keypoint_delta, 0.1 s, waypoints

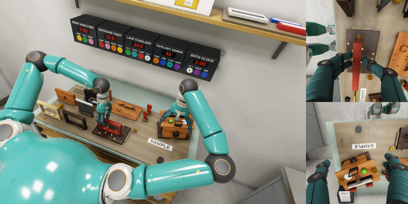R 191 597 493, 0 100 0, -95 0 33, 126, tips 0 -75 146, 12 74 147, -12 74 147. L -174 704 573, 1 100 -4, 33 3 94, 22, tips 0 20 145, 12 -20 146, -12 -20 147. Base. Camera 823, 9 68 73, 99 -13 0

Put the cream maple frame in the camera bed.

R500500499500500502500500502 L500499499502500506498500498t500503501i500498500m500498500 B500500500
